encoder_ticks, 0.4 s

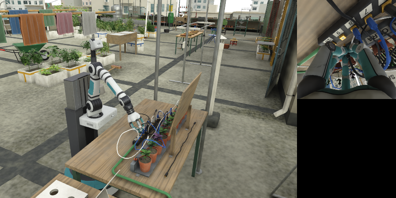R joints 20 4 116 17 31 -32, 600 -151 91, 52 -2 -86, 86 -1 52, 7, tips 0 -7 139, 10 -3 144, 10 9 143, -11 9 143, -10 -3 144. Torso joints 479. Base. Camera 1235 -1435 983, -37 84 -40, 91 42 3
2272,2098,3365,2247,2401,1687,7,0,-7,139,10,-3,144,10,9,143,-11,9,143,-10,-3,144,479,0,0,2048

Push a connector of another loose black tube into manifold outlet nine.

2265,2126,3359,2234,2398,1701,31,0,15,120,-33,11,95,-17,-23,100,16,-22,102,33,11,95,479,0,0,2048
